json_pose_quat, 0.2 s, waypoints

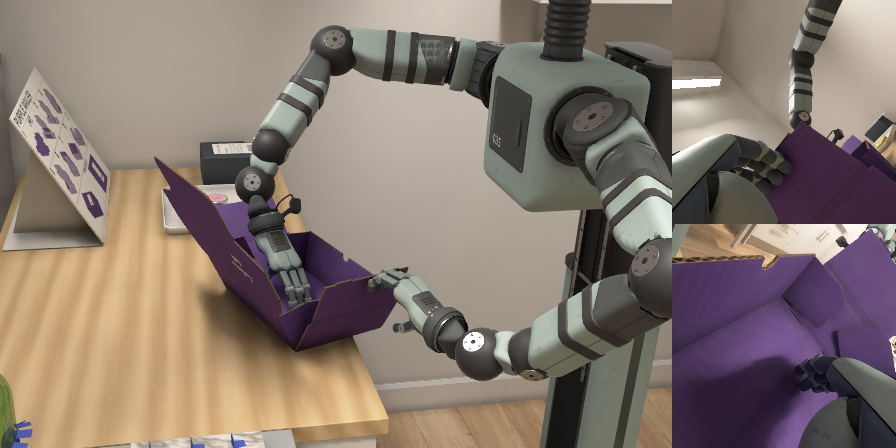R 474 -88 810, 1 -2 -100, -35 94 -3, 81, tips 12 -26 94, 18 104 95, 1 98 99, -11 105 93. L 351 144 903, 34 -75 -57, -25 51 -82, 56, tips 13 -5 105, 18 -74 105, 4 -73 105, -11 -74 102. Base. Camera 702 1270 1530, -21 -90 -39, -98 21 3
{"right": {"position": [0.474, -0.088, 0.810], "rotation": [0.003, -0.179, 0.984, -0.013], "gripper": 0.081, "thumb": [0.012, -0.026, 0.094], "index": [0.018, 0.104, 0.095], "middle": [0.001, 0.098, 0.099], "ring": [-0.011, 0.105, 0.093]}, "left": {"position": [0.351, 0.144, 0.903], "rotation": [0.095, -0.193, 0.865, -0.454], "gripper": 0.056, "thumb": [0.013, -0.005, 0.105], "index": [0.018, -0.074, 0.105], "middle": [0.004, -0.073, 0.105], "ring": [-0.011, -0.074, 0.102]}, "base": [0.000, 0.000, 0.000]}

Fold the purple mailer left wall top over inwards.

{"right": {"position": [0.475, -0.090, 0.819], "rotation": [0.003, -0.175, 0.984, -0.029], "index": [0.017, 0.104, 0.095], "middle": [0.000, 0.091, 0.102]}, "left": {"position": [0.334, 0.157, 0.891], "rotation": [0.105, -0.206, 0.856, -0.462]}}
